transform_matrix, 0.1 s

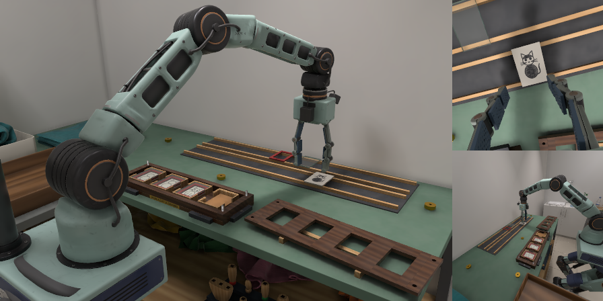R 643 -126 77, 0 0 -100, 0 -100 0, 70. Base. Camera -336 -601 512, 73 58 -35, 61 -79 -3
matrix: 1.000 0.000 0.000 0.643 0.000 -1.000 0.002 -0.126 0.000 -0.002 -1.000 0.077; gripper: 0.070
base: 0.000 0.000 0.000

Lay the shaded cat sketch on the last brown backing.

matrix: 1.000 0.000 0.012 0.666 0.000 -1.000 0.000 -0.138 0.012 0.000 -1.000 0.065
